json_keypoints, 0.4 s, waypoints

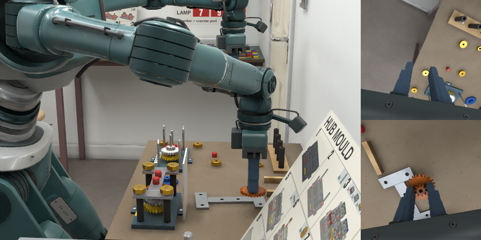R 460 -225 63, 1 0 -100, -19 -98 0, 22. L 490 226 191, 1 0 -100, 2 -100 0, 28. Base. Camera 248 -1188 485, 6 96 -28, 100 -7 -1
{"right": {"points": [458.8, -224.4, 183.3, 463.7, -204.3, 63.2, 455.7, -245.2, 63.3]}, "left": {"points": [489.5, 226.3, 311.2, 490.7, 202.4, 191.2, 489.7, 250.1, 191.1]}, "base": [0.0, 0.0, 0.000]}

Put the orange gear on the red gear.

{"right": {"points": [397.6, -90.2, 218.0, 400.0, -80.0, 98.1, 395.6, -99.5, 98.0]}, "left": {"points": [489.5, 226.3, 311.3, 490.8, 202.3, 191.3, 489.8, 250.0, 191.3]}, "base": [-0.2, 0.1, 0.000]}
